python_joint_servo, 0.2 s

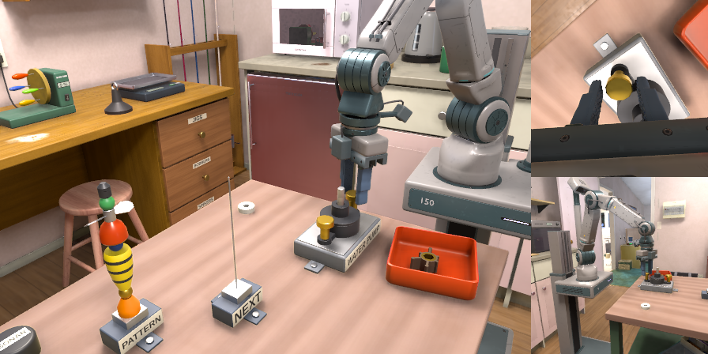R joints 36 21 23 106 -10 55 -154, 510 -138 1040, 1 -1 -100, 55 83 0, 38. Torso joints 538. Base. Camera 1187 113 1395, -76 -50 -41, -54 84 -3
arm.servo_j([0.622, 0.359, 0.404, 1.852, -0.181, 0.953, -2.692])
arm.gripper.move(0.038)
torso.move(0.538)
base.move(0.000, 0.000, 0.000)

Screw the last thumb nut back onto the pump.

arm.servo_j([0.624, 0.359, 0.404, 1.853, -0.179, 0.952, -2.696])
